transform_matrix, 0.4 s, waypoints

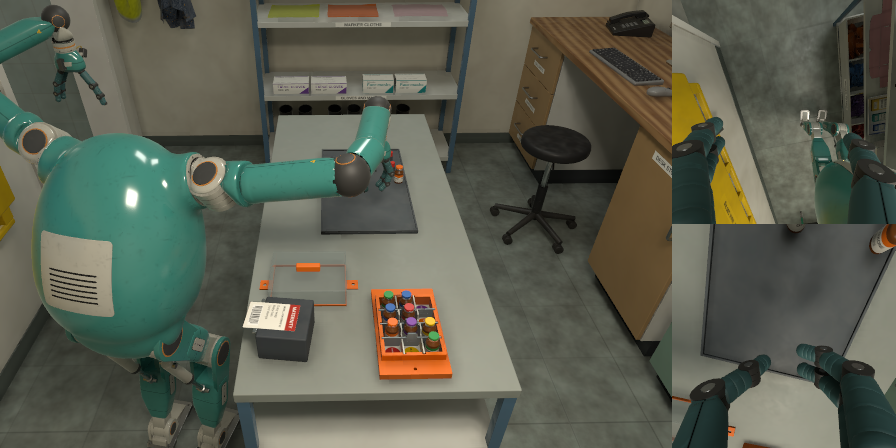R 351 -565 963, 0 1 -100, 55 -84 0, 28, tips 0 -23 146, 12 22 146, -12 22 146. L 376 355 1125, 0 0 -100, 0 -100 0, 126, tips 0 75 145, 12 -74 147, -12 -74 147. Base. Camera -884 -760 1772, 77 19 -61, 24 -97 0
right matrix: 0.836 0.548 0.004 0.351 0.548 -0.836 0.006 -0.565 0.006 -0.003 -1.000 0.963; gripper: 0.028; thumb: 0.000 -0.023 0.146; index: 0.012 0.022 0.146; middle: -0.012 0.022 0.146
left matrix: 1.000 0.002 -0.001 0.376 0.002 -1.000 0.000 0.355 -0.001 0.000 -1.000 1.125; gripper: 0.126; thumb: 0.000 0.075 0.145; index: 0.012 -0.074 0.147; middle: -0.012 -0.074 0.147
base: 0.000 0.000 0.000

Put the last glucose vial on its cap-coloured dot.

right matrix: 0.866 0.500 0.002 0.498 0.500 -0.866 0.008 -0.496 0.005 -0.006 -1.000 0.956; gripper: 0.027; middle: -0.012 0.021 0.146
left matrix: 1.000 0.002 0.000 0.376 0.002 -1.000 -0.001 0.355 0.000 0.001 -1.000 1.126
